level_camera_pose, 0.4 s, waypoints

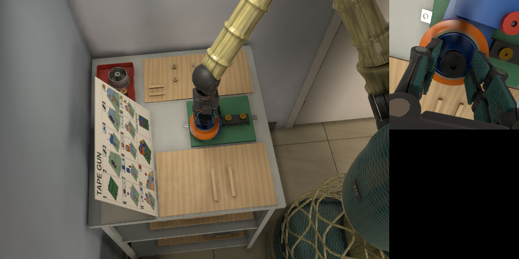R 25 1173 670, -1 100 0, 99 1 10, 43. Base. Camera 1286, -1 89 46, 100 1 0
R506793417499600500599501510043 B500500500

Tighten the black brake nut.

R506793417499600500599501510021
